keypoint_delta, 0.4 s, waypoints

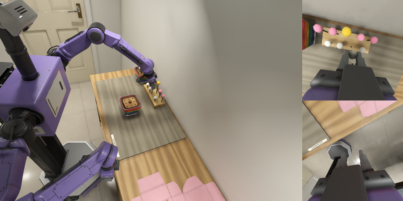R -93 799 257, 0 100 0, 9 0 -100, 40. L 110 824 886, 29 95 12, 40 0 -92, 25. Base. Camera 989, 9 74 67, 99 -12 0

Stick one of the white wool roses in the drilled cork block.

R500500500 L399450412498501504501501496 B500500500
